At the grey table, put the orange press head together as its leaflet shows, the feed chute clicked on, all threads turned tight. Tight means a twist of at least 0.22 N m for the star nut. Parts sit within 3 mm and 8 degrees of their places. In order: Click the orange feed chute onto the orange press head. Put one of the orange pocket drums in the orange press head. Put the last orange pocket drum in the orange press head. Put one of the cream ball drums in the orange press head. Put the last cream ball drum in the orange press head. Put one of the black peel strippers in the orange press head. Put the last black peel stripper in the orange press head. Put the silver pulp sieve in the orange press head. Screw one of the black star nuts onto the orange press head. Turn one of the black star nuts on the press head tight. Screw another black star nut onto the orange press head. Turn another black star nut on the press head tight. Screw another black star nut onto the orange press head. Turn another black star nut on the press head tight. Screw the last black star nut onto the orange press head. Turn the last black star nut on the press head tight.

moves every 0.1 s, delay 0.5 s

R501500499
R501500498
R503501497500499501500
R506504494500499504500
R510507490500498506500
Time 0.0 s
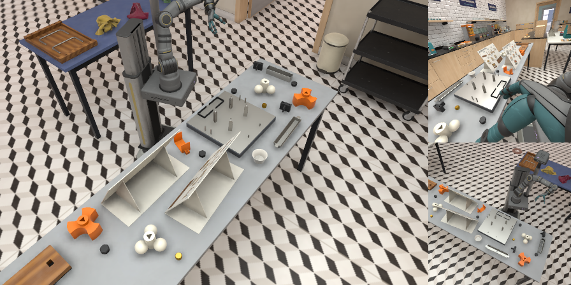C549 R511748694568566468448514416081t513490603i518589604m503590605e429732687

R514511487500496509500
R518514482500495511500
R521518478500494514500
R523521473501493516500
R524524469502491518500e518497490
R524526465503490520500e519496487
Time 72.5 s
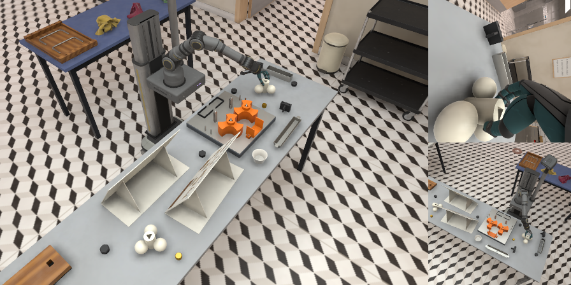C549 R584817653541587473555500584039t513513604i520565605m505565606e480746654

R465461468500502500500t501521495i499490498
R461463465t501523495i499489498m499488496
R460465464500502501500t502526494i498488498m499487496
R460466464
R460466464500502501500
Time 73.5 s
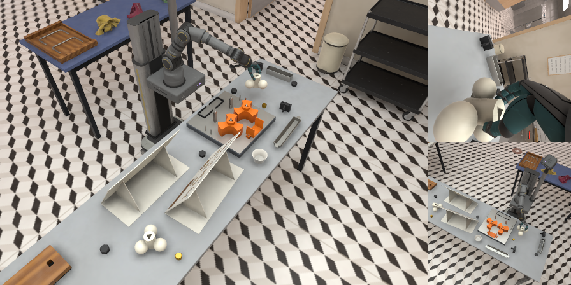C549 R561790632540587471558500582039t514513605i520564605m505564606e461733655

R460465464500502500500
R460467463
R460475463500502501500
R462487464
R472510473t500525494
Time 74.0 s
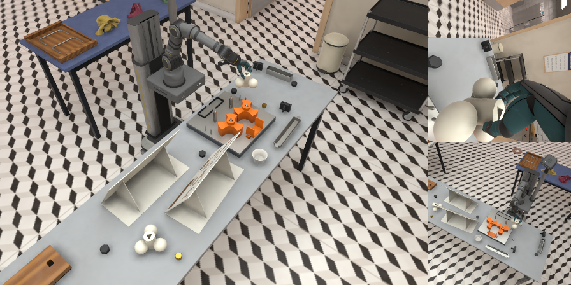C549 R546776618540587470559500581039t514513605i519564605m505564606e452730657

R483530484
R493538493
R497534497500501500500
R500521500
hold
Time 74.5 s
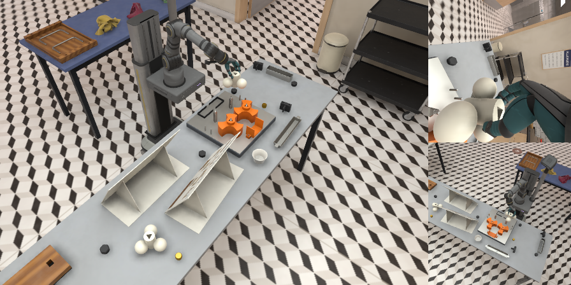C549 R529768602539587469561501579039t513513605i519564605m505564606e449730655

R500502500
hold
hold
hold
R500505500501501501500
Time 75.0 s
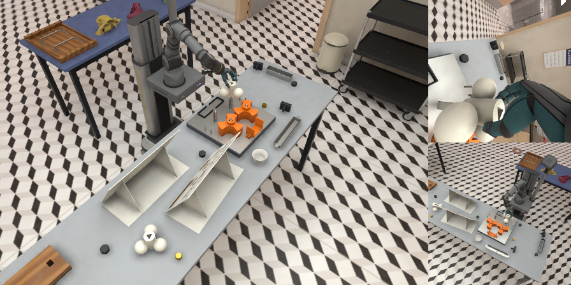C549 R528781601539587469562500579039t513513605i519564605m505564606e449730655

R500511500502502501500
R500516500
R500516499
R500515499500501500500
R500516500
R500518500
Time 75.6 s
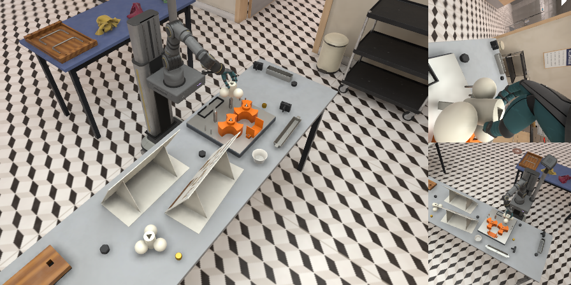C549 R527782601538587470562500578039t513513605i519564605m505564606e449730654

R500521500
R500524499
R500528500
R500530500
R499529500
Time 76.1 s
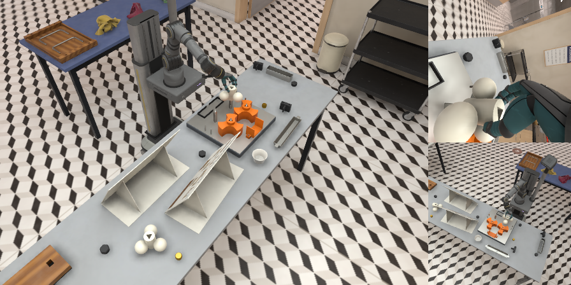C549 R527789601537588470564500577039t513513605i519564605m505564606e449730653

R499523500
R500516500
R500508500
hold
hold
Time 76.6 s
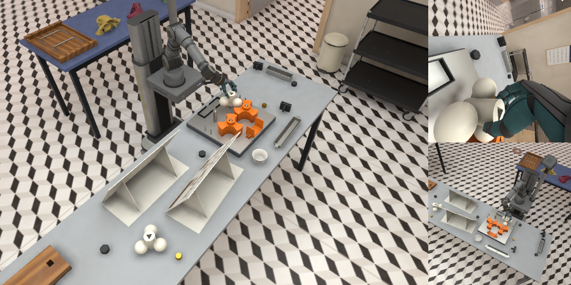C549 R528801601537588470564500577039t513513605i519564605m505564606e451732650

hold
hold
hold
R500500500
hold
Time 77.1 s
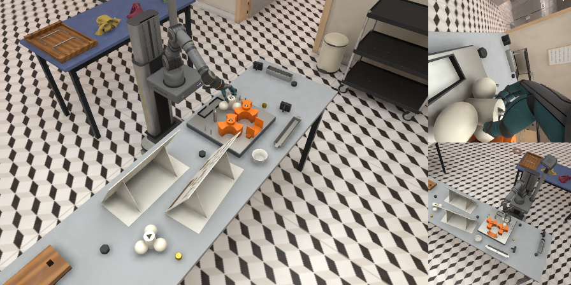C549 R528807601537588470564500577040t512512605i519565605m505565606e452732649

hold
Rt501513498i499494499m500493498
Rt501500500i501500500m500499500
Rt500499500i500501500m500501500
Rt500499500i500502500m500502500
Rt500499500i500502500m500502500
Rt500498500i500503500m500503500
Rt500492500i500508500m500508500
Rt500493500
Rt500495500
Rt500499500
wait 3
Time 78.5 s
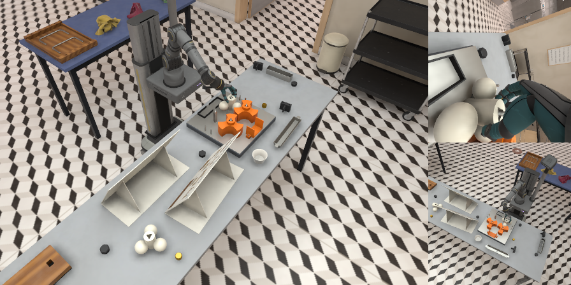C549 R528807601537588470564500577057t512504605i520573605m505573606e452732649

hold
R501492499t501496500i500504500m500504500
R501478499
R507463497500499500500
R517453493
R527448488500498500500
R534447485
R536447484499498499500
R538448484499498499500
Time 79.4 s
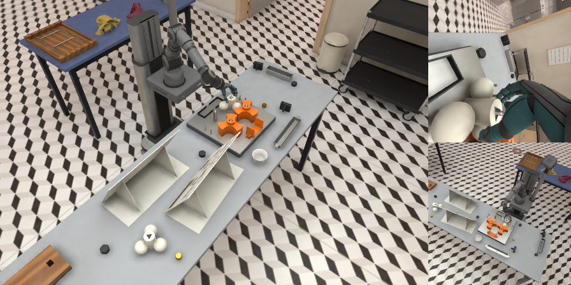C549 R528801601537588470563500577065t513500605i520578605m505578606e451732651

R534453485
R528462487500499499500
R518475491500499499500
hold
R503496498
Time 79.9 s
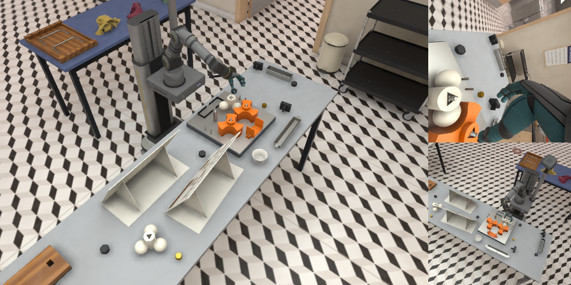C549 R542778595538588470561500579066t513500605i520578605m505578606e458736644

hold
hold
hold
B500499500
B501495500
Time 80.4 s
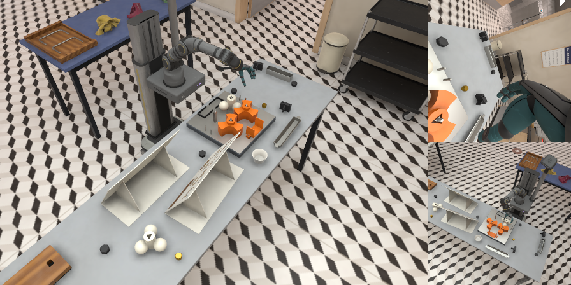C549 R550767592539588471560500580066t513500605i520578605m505578606e466744637

B501490500
B502484500
B503479500
B504473500
B505468500
B505463499
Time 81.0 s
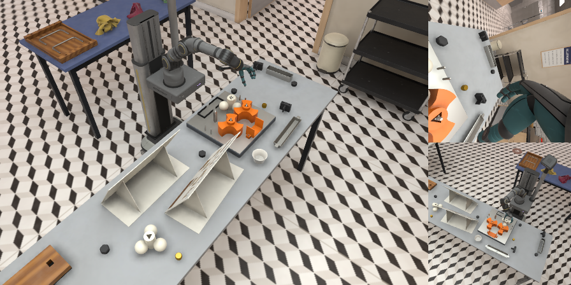C549 R549767590539587471560500580066t513500605i520578605m505578606e465744636

B506459499
B506454500
B507450500
R499499499 B508445499
B508442499
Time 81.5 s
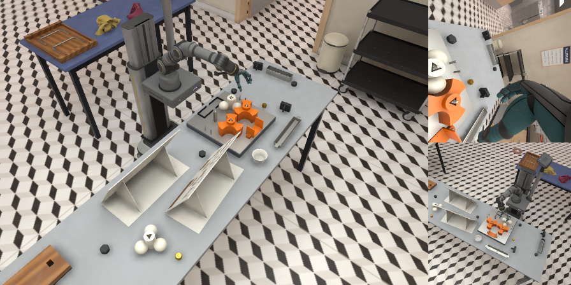C549 R542767577539587471560500580066t513500605i520578605m505578606e458744623

B509438500
B509435500
B510432500
B510429499
B510427499
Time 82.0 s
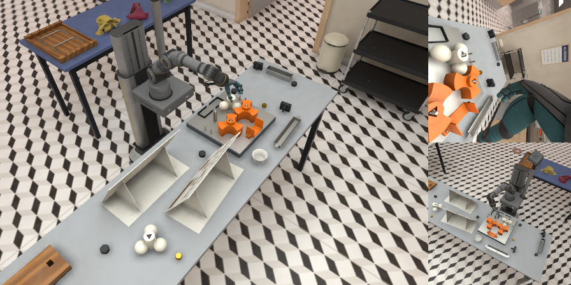C549 R528767554539587471560500580066t513500605i520578605m505578606e444744600

B510426499
B511425500
B511423500
B511422499
B511422499
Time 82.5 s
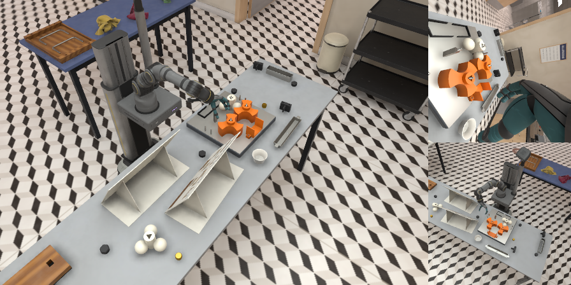C549 R507767519539587471560500580066t513500605i520578605m505578606e426744569

B511423499
B511424500
B510425500
B510426499
B510428499
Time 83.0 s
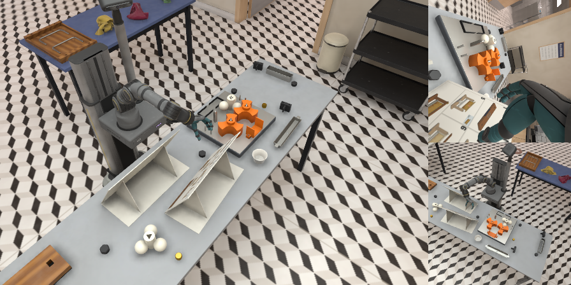C549 R487767484539587470560500580066t513500605i520578605m505578606e405744534

B510430499
B510432500
B509435500
B508439500
B508442499
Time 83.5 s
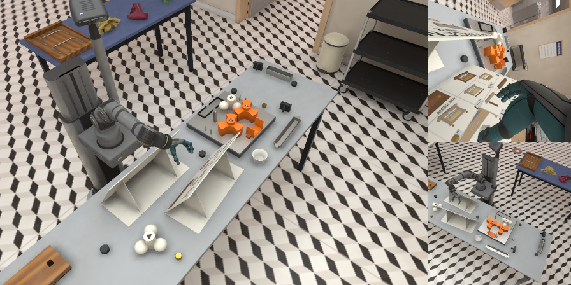C549 R467767450539587470561500580066t513500605i520578605m505578606e385744500

B508446499
B507450499
B506455500
B506459500
B505464500
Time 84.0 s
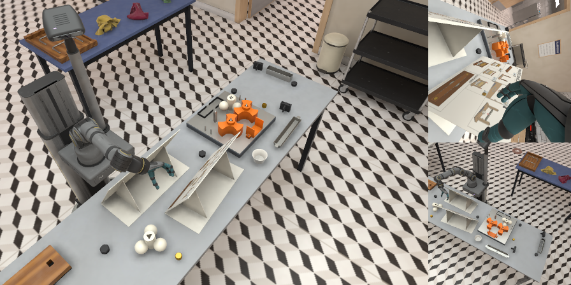C549 R451767425539587470561500579066t513500605i520578605m505578606e368744471

B504469500
B504475500
B503480500
B502485500
B501491500
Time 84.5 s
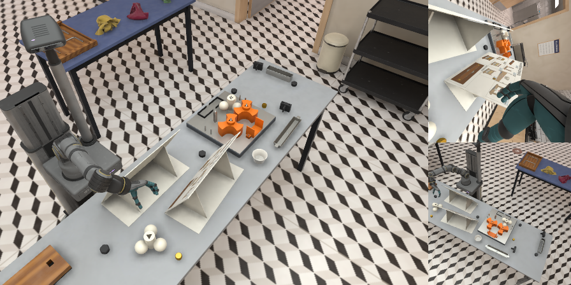C549 R439767404539587470561500579066t513500605i520578605m505578606e356744451

hold
hold
hold
hold
hold
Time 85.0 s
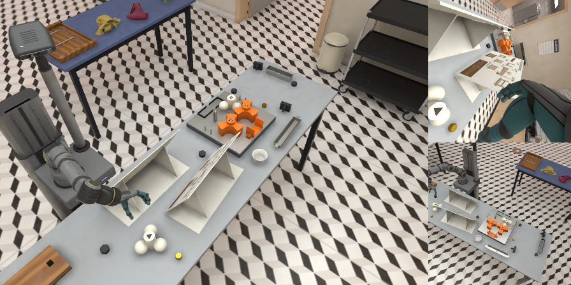C549 R434767396539587470561500579066t513500605i520578605m505578606e351744443

R501515498
R502531497
R504548495
R504556494500499500500
R505561494
R505561494
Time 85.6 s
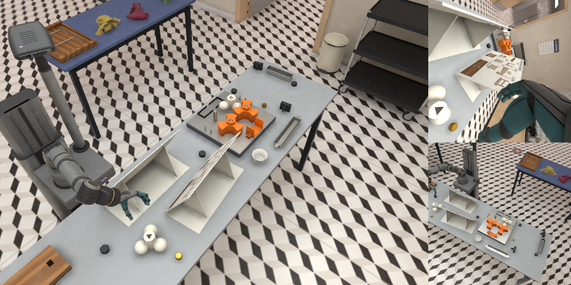C549 R434767396539587470561500579066t513500605i520578605m505578606e351744443

R503553496
R501541497
R500524499
hold
hold
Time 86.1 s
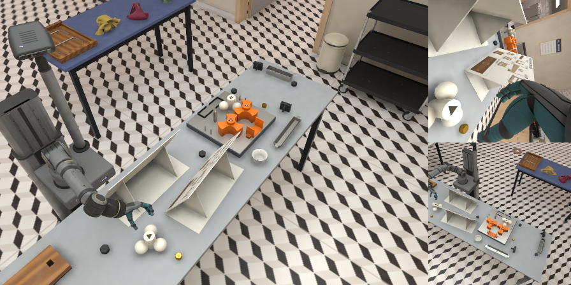C549 R436789394539587471560500580066t513500605i520578605m505578606e351746441

hold
R500510500
R500521500500499499500
R499528501
R499528500
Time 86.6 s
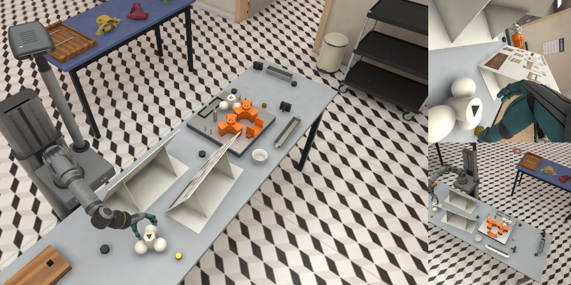C549 R437803393539587471560500580066t513500605i520578605m505578606e351747439

R499524500
R500520500
R500513500
hold
hold
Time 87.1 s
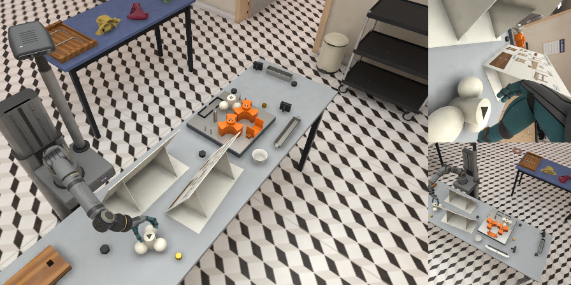C549 R437811393540587471559500580066t513500605i520578605m505578606e352749438

Rt500502500i500498500m500498500
Rt500507500i500492500m500492500
Rt500511500i500489500m500489500
Rt500510500i500489500m500488500
Rt500510500i500489500m500488500
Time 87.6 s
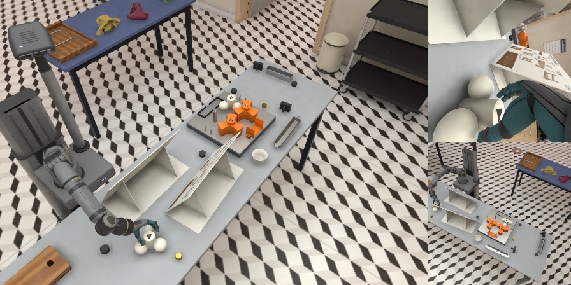C549 R437817393540587471559500580065t513500605i520578605m505578606e352751436

Rt500510500i500489500m500489500
Rt500499500i500499500m500499499
Rt500509499i500497499m500496498
Rt501519496i499493498m500493496
Rt502526494i499489497m500489496
Ri499489498
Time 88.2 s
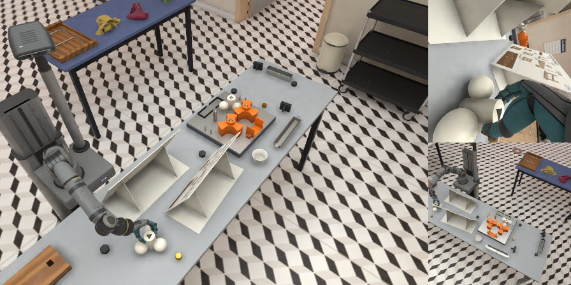C549 R437817393540587471559500580041t513510605i520564606m505563606e352751437

Rt502525494i499486497m500486496
hold
hold
hold
R498485499
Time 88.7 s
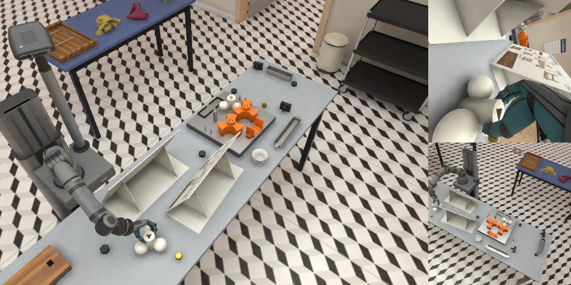C549 R437817393540587471559500580039t513512604i521563605m505563605e352751436

R496469498499501500500
R488452494498503498500
R479444491497504497500
R472441487496506495500
R469440486495506495500
R469441486495506495500
R469440485495506495500
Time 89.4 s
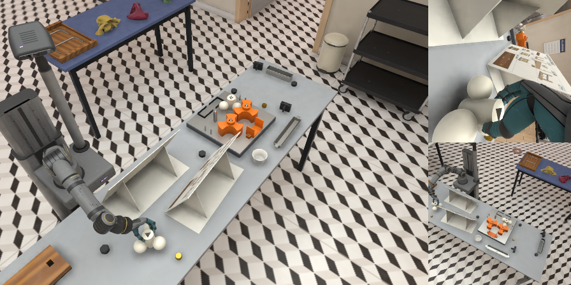C549 R436808393540587470560500580039t513512605i521563605m506563605e350747439

R469441485496506495500
R469441485495507496500
R469441485495507496500
R469441485495507496500
R469441485495506495500
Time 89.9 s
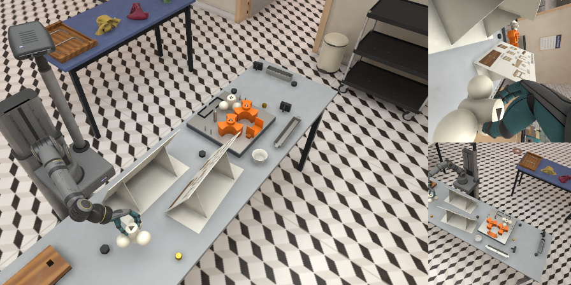C549 R423782386543581460567501574039t514512605i521563605m506563605e340737446

R469442485495506495500
R470442486495506495500
R470444486495506496500
R475452488495505497500
R481463490496504498500
